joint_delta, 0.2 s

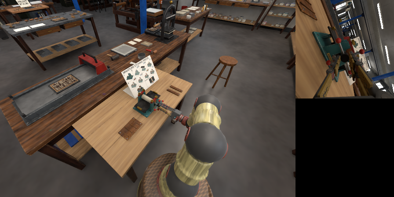R joints 56 21 77 69 100 88 -59, 529 -252 90, 91 40 1, 11 -28 95, 28. Torso joints 269. Base. Head -29 48. Camera 45 148 899, 58 -32 -75, -48 -88 0

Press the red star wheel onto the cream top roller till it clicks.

R493502499498507499500472 B500500500
